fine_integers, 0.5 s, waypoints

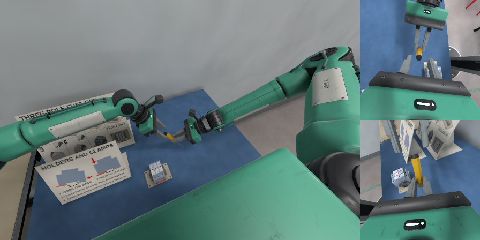R 465 -152 151, 22 83 -50, 97 -26 0, 16. L 475 -104 223, -13 -48 -87, -97 25 1, 44. Base. Camera 126 -33 723, 58 -26 -77, -40 -92 0
46497,-15151,15149,-18255,-13959,-10438,1649,47527,-10398,22341,16485,-21312,4284,4425,0,0,0

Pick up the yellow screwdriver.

46488,-15019,15158,-18260,-13962,-10452,0,47583,-10744,21358,16488,-21313,4282,4425,8,-6,0
